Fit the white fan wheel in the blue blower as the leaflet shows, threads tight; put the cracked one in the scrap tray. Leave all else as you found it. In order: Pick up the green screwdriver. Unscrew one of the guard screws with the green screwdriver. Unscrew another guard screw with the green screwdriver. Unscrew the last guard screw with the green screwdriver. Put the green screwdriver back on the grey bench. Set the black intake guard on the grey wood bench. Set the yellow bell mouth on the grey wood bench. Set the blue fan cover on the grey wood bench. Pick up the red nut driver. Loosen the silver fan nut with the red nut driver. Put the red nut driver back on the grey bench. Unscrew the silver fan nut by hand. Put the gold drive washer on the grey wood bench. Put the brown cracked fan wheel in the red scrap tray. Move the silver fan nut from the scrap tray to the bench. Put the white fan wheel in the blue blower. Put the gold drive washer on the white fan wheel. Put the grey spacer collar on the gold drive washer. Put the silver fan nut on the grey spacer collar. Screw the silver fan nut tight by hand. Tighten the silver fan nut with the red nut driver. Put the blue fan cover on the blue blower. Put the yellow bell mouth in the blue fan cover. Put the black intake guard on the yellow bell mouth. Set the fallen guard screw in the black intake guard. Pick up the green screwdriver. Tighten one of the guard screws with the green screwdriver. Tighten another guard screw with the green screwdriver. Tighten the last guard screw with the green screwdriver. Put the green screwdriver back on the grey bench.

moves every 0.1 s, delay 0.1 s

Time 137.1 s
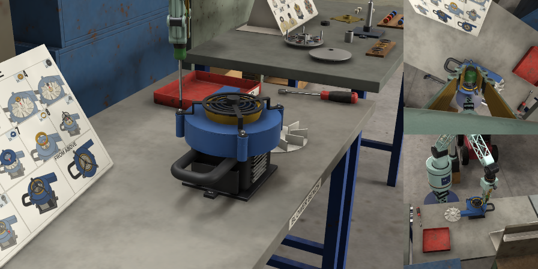C525 R489579534500600500523500597030e596444528

R499500501500542500500
R499500501500542500500
R499500500500542500500
R500500500500542500500
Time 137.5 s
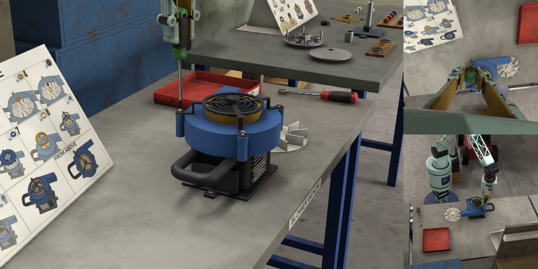C525 R489579534500600500575500566030e596444528

R500499500500542500500
R500499501500542500500
R500501501500542500500
R500505501500541500500
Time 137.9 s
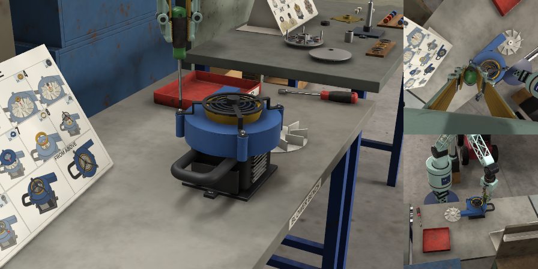C525 R489579534500600500599500511030e596444528

R500508500500542500500
R500507500500529500500
R500504500500498500500
R500502500500470500500
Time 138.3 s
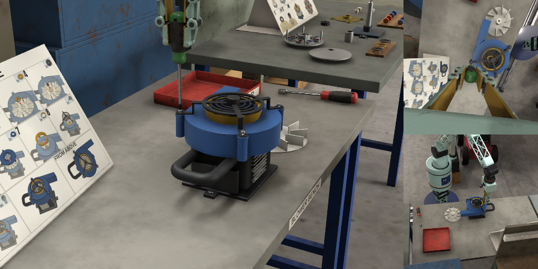C525 R489581534500600500593500464030e595445528

R500502499500459500500
R500502499500457500500
R501502499500457500500
R500502499500457500500
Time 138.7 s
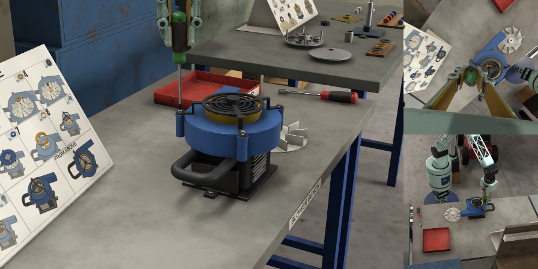C525 R489581534500600500598500521030e595445528

R501502499500457500500
R500502499500457500500
R501502500500457499500
R501502500500457499500
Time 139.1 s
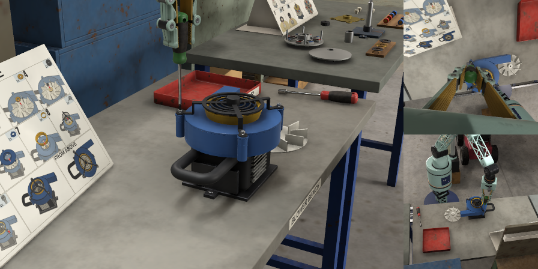C525 R489581534500600500568500573030e595444528

R501502500500457500500
R501502500500457500500
R501502500500457499500
R500502500500457499500
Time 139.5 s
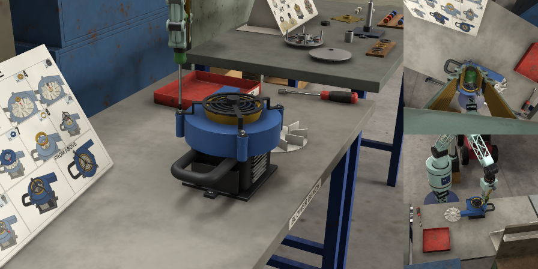C525 R490581534500600500513500599030e596444528

R501502500500457499500
R501502500500457499500
R501502500500456499500
R502502500500457500500
